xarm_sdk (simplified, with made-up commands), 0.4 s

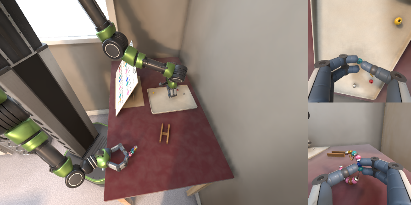R 448 -121 51, 91 41 -2, 41 -91 4, 4, tips 0 -11 129, 12 9 131, -12 11 130. L 514 351 32, 2 -3 -100, -63 77 -4, 3, tips 0 11 129, 12 -11 132, -12 -7 130. Base. Camera 625 -303 732, -20 61 -77, 94 35 2
right.set_servo_cartesian([448.1, -121.3, 50.7, 116.6, -87.3, 87.5])
right.set_gripper_position(26)
right.move_thumb(0.0, -11.2, 128.6)
right.move_index(11.5, 8.6, 130.7)
right.move_middle(-11.5, 10.9, 130.4)
left.set_servo_cartesian([513.6, 351.3, 31.6, -178.0, 0.2, -140.6])
left.set_gripper_position(19)
left.move_thumb(0.0, 10.8, 129.3)
left.move_index(11.5, -11.2, 131.5)
left.move_middle(-11.5, -6.9, 129.6)
base.move(0.0, 0.0, 0.0)

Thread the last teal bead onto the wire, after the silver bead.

right.set_servo_cartesian([448.1, -121.4, 50.7, 116.7, -87.4, 87.4])
right.set_gripper_position(0)
right.move_thumb(0.0, -7.2, 126.9)
right.move_index(11.5, 6.8, 129.5)
right.move_middle(-11.5, 5.0, 127.4)
left.set_servo_cartesian([513.5, 351.3, 31.7, -178.0, 0.2, -140.6])
left.set_gripper_position(0)
left.move_thumb(0.0, 9.3, 128.7)
left.move_index(11.5, -6.4, 129.1)
left.move_middle(-11.5, -7.2, 129.8)
base.move(0.0, 0.1, 0.0)
